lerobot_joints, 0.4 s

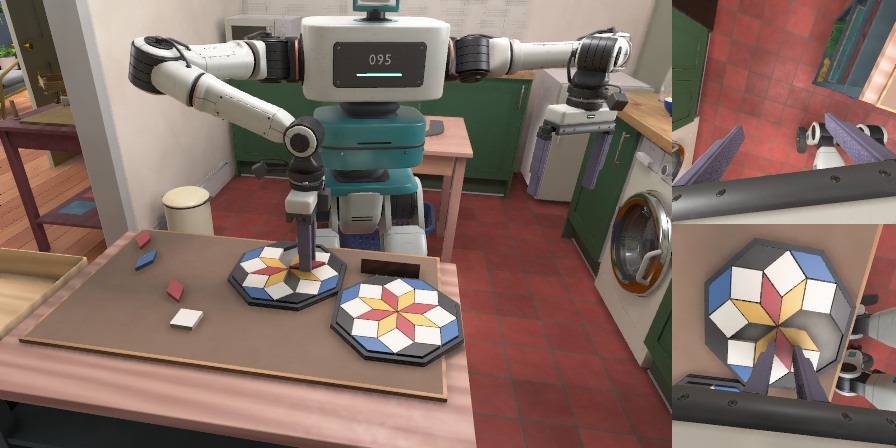R joints 98 42 -115 115 -92 70 -3, 395 -174 37, -1 0 -100, -97 26 1, 28. L joints 117 81 -108 123 -82 95 -127, 350 360 166, 0 0 -100, 20 -98 0, 128. Torso joints 252. Base. Camera 1180 -199 545, -88 9 -48, 10 100 1
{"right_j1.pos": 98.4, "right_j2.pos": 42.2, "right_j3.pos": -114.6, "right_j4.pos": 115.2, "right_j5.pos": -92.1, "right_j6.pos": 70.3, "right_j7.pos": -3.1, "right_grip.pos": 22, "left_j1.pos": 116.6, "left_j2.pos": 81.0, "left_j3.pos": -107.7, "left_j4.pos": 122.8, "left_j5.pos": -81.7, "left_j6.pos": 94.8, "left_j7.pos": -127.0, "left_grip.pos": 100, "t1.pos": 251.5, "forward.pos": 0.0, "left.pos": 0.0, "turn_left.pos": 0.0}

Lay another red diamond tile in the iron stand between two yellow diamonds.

{"right_j1.pos": 98.2, "right_j2.pos": 42.1, "right_j3.pos": -114.7, "right_j4.pos": 115.1, "right_j5.pos": -92.3, "right_j6.pos": 70.2, "right_j7.pos": -3.1, "right_grip.pos": 33, "left_j1.pos": 116.6, "left_j2.pos": 81.0, "left_j3.pos": -107.7, "left_j4.pos": 122.8, "left_j5.pos": -81.7, "left_j6.pos": 94.8, "left_j7.pos": -127.0, "left_grip.pos": 100, "t1.pos": 251.5, "forward.pos": -0.2, "left.pos": 0.0, "turn_left.pos": 0.0}
